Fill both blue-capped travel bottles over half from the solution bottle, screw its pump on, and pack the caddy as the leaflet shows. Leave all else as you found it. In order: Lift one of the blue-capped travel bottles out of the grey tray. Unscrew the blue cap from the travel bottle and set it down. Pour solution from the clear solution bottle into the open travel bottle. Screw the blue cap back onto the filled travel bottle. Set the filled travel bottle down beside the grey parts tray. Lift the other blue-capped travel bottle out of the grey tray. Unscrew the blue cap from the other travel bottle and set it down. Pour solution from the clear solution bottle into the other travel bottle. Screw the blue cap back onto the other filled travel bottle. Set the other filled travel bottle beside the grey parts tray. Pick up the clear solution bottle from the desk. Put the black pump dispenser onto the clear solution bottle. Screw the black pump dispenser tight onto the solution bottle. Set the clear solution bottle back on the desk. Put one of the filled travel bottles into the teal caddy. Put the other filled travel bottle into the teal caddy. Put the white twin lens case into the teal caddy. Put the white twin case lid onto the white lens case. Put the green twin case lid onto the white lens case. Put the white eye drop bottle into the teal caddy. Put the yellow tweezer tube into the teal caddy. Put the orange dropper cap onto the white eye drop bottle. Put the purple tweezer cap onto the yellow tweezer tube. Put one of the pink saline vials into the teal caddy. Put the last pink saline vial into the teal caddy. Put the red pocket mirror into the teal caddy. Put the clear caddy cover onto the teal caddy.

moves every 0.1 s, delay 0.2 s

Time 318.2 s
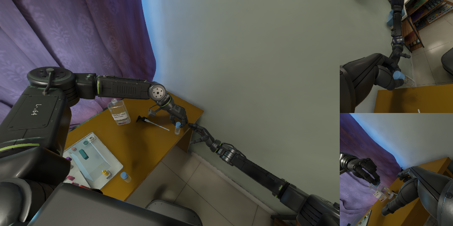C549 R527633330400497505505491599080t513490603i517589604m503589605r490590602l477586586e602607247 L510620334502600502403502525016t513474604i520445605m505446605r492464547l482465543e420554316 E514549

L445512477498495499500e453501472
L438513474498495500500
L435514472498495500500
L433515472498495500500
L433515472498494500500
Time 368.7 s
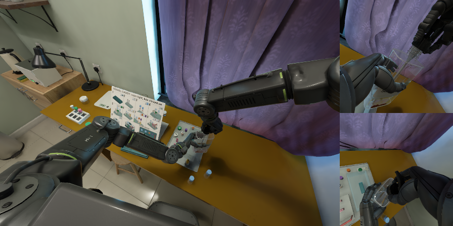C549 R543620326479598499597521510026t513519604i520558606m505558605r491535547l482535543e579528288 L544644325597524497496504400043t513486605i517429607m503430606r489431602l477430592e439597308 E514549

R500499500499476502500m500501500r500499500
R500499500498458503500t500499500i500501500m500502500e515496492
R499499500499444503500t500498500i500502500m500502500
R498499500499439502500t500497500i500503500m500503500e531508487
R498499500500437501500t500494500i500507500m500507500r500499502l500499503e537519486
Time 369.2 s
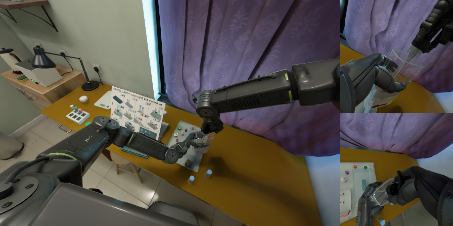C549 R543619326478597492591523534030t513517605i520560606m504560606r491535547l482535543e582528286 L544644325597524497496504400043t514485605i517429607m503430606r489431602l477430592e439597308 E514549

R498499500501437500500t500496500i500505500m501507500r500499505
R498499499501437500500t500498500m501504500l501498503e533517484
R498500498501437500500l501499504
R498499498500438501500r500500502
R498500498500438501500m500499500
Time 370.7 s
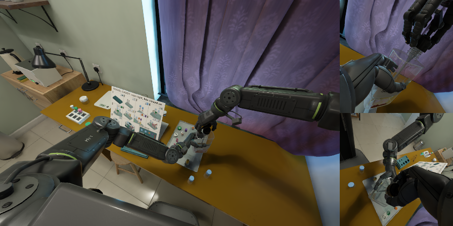C549 R543619326525597502404525490042t513512605i520567606m505567606r492534555l482533550e602548279 L544644325597525497496504400043t513485605i517429607m503430606r489431602l477430592e438597308 E514549

R500500497500437500500e465476520
R501499498500437500500e463471518
R502499499501437499500e464472515
R502499499501440499500e468479512
R502499499500458499500
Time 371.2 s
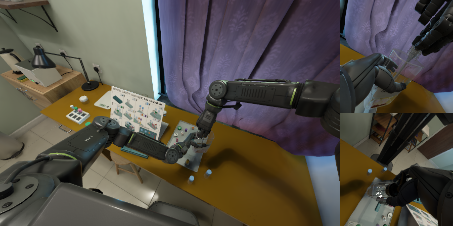C549 R542619325511597521453524415042t513512605i520567606m505567606r492534555l482533550e590543286 L544644325597524497496504400043t514485605i517429607m503430606r489431602l477430592e439597308 E514549

hold
hold
hold
hold
hold
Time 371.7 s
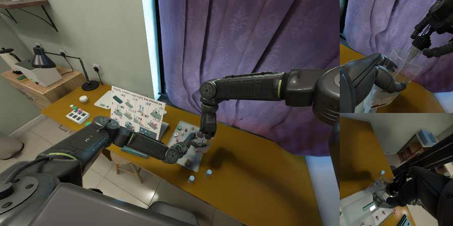C549 R543619326498597524506524403042t513512605i520567606m505567606r492534555l482533550e583537289 L544644325597524497496504400043t514485605i517429607m503430606r489431602l477430592e439597308 E514549

hold
hold
hold
hold
hold
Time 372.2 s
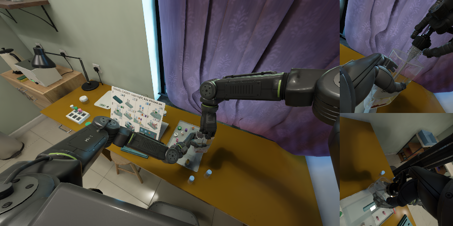C549 R543619326499597524506524403042t513512605i520567606m505567606r492534555l482533550e583537289 L544644325597524497496504400043t514485605i517429607m503430606r489431602l477430592e439597308 E514549

hold
hold
R500499498500499500500
hold
hold
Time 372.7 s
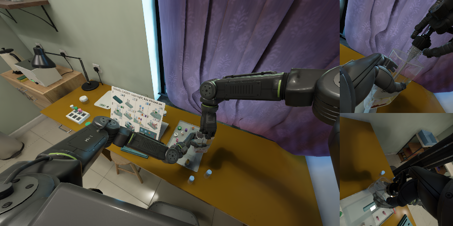C549 R543619326499597524506524403042t513512605i520567606m505567606r492534555l482533550e583537289 L544644325597524497496504400043t514485605i517429607m503430606r489431602l477430592e439597308 E514549

hold
R501500499500501500500t500506500i500494500m500494500
R501500499501502500500t500511500i500488500m500488500
R501500499501504500500t500512500
R501499499500506500500t500505499i499497499m500498499
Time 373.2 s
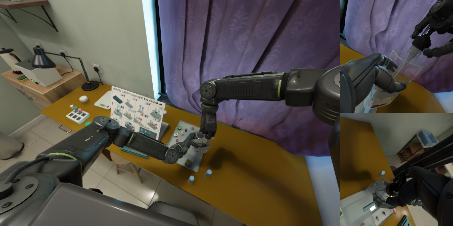C549 R543619326498597524506524403036t513514605i520563606m505563606r492534555l482533550e583537289 L544644325597524497496504400043t514485605i517429607m503430606r489431602l477430592e439597308 E514549

R500499499500512500500t501510497i499497498m500497497r500500498l500501498
R499500499500520500500t502516495i498493497m500493496l501500498e503501499
R498500499501536500500r500500497l501500498e508499496
R498499499501552500500t502515496i499491498m499491497l501500498
R498499499501562500500m499491498r500500498e523504489
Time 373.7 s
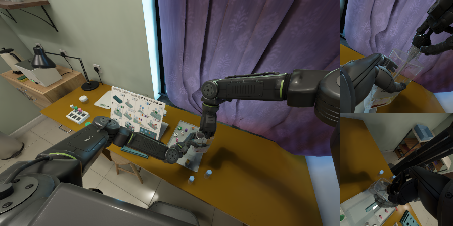C549 R543619326502597524492525403027t512520604i520560605m506560605r492534554l482533548e584538288 L544644325597524497496504400043t514485605i517429607m503430606r489431602l477430592e439597308 E514549

R499499500501565500500r500500498l500500498e528508486
R499499500502566501500r500500498l500500498
R499499500502566501500e526500483
R499499500502567501500r500500498l500500498
R500499501501567501500e516492486
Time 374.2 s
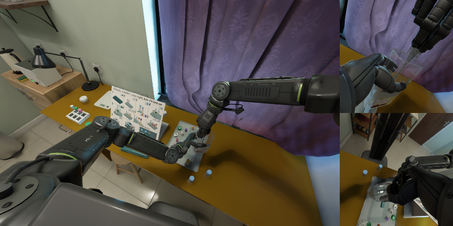C549 R543620326522596515421526445026t512520604i521559605m505559605r492534551l482533546e593539284 L544644325597524497496504400043t514485605i517429607m503430606r489431602l477430592e439597308 E514549

R500499501501566501500e515496487
R500499500501566500500t503515496r500501499l500501499e514501489
R500499500502566500500e511504492
R500499500502566500500e505501496
R500499501502567500500
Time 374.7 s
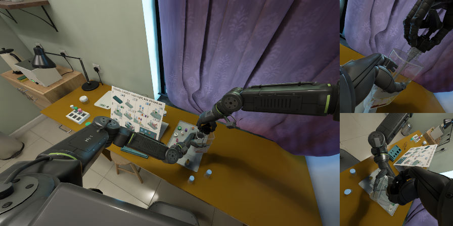C549 R543620326524596488416527548027t512520604i521559605m505559605r492534548l482534543e602536277 L544644325597524497496504400043t514485605i517429607m503430606r489431602l477430592e439597308 E514549

R500499500502567500500r500501499l500501500
R500499500502567499500
R501499500502566499500
R501500499502566499500e480502516
R502500498502566499500e473497518
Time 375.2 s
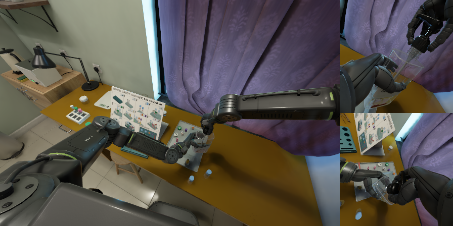C549 R543620326506597475487526596026t513520604i521559605m505559605r492535548l482535543e600536278 L544644325597524497496505400043t514486605i517429607m503430606r489431602l477430592e439597308 E514549

R501499498501567499500e468490518
R501499497501567499500e461484518
R500499497500567499500e459481516
R500499497500563499500e462483513
R500499497500544499500
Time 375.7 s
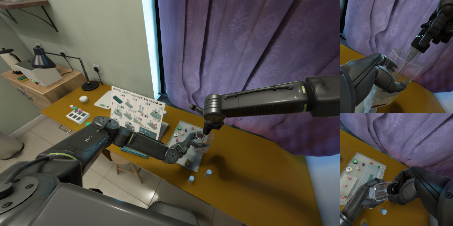C549 R543620326481597485581524554026t513520604i521559605m505559605r492535547l482535543e586531286 L544644325597524497496504400043t514485605i517429607m503430606r489431602l477430592e439597308 E514549

R500499498
hold
hold
hold
hold
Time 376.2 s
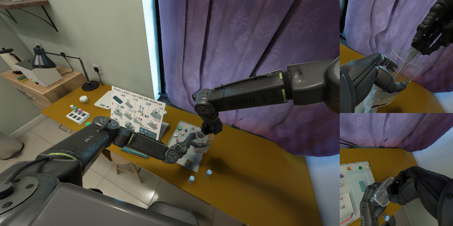C549 R543620326477597496597523509026t513520604i521559605m505559605r492535547l482535543e580529288 L544644325597524497496504400043t514485605i517429607m503430606r489431602l477430592e439597308 E514549

hold
R500499499501501500500t501508499i499495500m500496499
R500499499501498501500t499500500i500499500m500499500
R500499499501480501500t500499500i500501500m500501500
R499499500500460501500t500499500i500502500m500502500e510494493
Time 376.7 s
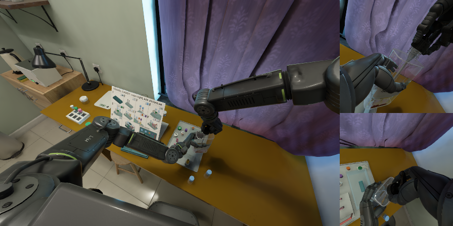C549 R543620326477597496597523509027t513519604i521559605m505559605r492535547l482535543e580529288 L544644325597524497496504400043t514485605i517429607m503430606r489431602l477430592e439597308 E514549

R499499500500445500500t500499500i500502500m500502500
R498499500500439500500t500498500i500503500m500503500e527503488
R498499499499437500500t500495500i500505500m500506500r500499502l500499502e538516486
R499499500499436501500m500505500r500499505l501498503
R499499500500436501500i499503500l501498505e535518484
